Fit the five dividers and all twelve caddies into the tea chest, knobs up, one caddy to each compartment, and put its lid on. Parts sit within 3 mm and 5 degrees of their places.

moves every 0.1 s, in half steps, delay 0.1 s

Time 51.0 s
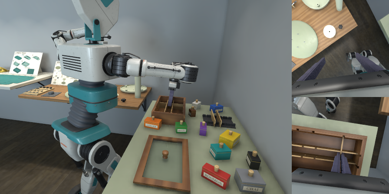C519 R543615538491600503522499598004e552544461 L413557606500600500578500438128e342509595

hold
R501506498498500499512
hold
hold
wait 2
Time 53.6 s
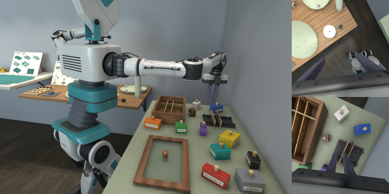C519 R601596498499600501600501498022e551536443 L414556606500600500578500438128e342509595

R542516473496522498500e503504515
R524514486499510497500
R510506494
R503502499
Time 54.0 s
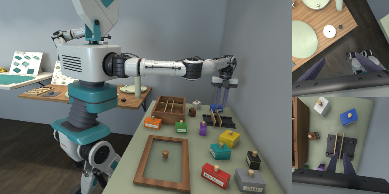C519 R611599492500600500598500479022e551536446 L414557606500600500578500438128e342509595

hold
hold
R500520500
R500542500
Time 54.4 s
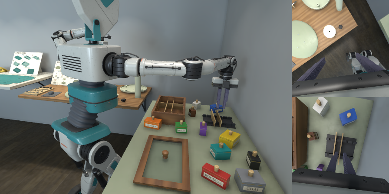C519 R611600492500600500598500479022e551536446 L414557606500600500578500438128e342509595

R499558502
R499564502
R499554502
R499538502
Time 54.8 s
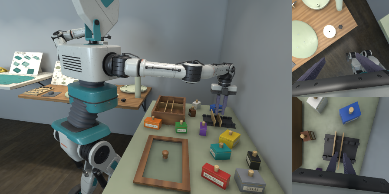C519 R611611492500600500598500479022e551540446 L414557606500600500578500438128e342509595

R500520500500500500500
R500506500
hold
hold
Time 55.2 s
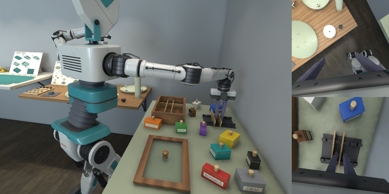C519 R611617492500600500598500479022e551542447 L414557606500600500578500438128e342509595

R500498500500500500478
hold
hold
hold
hold
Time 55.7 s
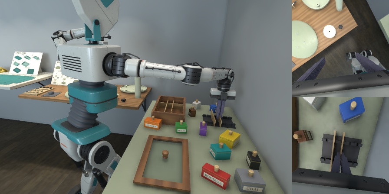C519 R611616492500600500598500479004e551542447 L414557606500600500578500438128e342509595

hold
R500498500
R500486500
R502472501
R500460500
R498450499
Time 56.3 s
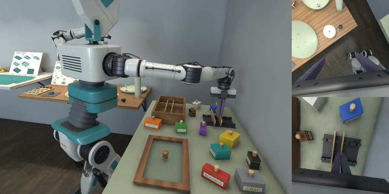C519 R611613492500600500598500479004e551541447 L414557606500600500578500438128e342509595

R493434501
R485422503499504502500e500470488
R465428506499520502500e495474477
R443444508499536502500e491484463
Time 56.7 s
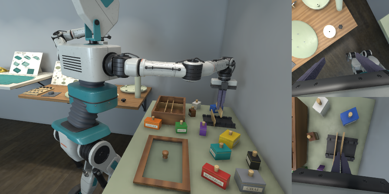C519 R609599493500600500598500478004e551536445 L414556606500600500578500438128e342509595

R423464510500550500500e489492453
R405480514499560502500
R396492515501564503500
R392500513501564503500
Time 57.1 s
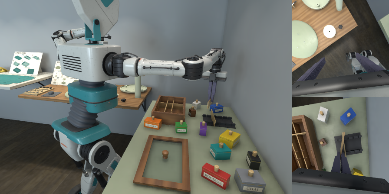C519 R593590495501600500584499445004e549534435 L414557606500600500578500438128e342509595

R391502515501566503500
R393502516500566504500
R392502518500566504500
R392502518501566503500
